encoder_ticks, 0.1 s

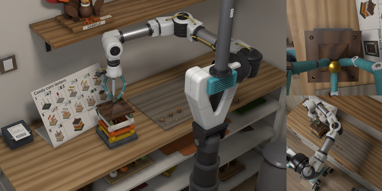R joints 97 -4 -99 73 -83 83 -72, 468 208 234, 3 0 -100, 85 -53 3, 19, tips 0 -16 198, 13 8 198, -14 8 198. Torso joints 435. Base. Camera -1100 1053 1482, 69 -45 -57, -54 -84 0
3156,1999,923,2874,1109,2990,1231,19,0,-16,198,13,8,198,-14,8,198,435,0,0,2048

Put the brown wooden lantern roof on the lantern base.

3140,1998,912,2873,1098,2977,1233,4,0,1,193,-8,-5,189,7,-5,189,435,0,0,2048
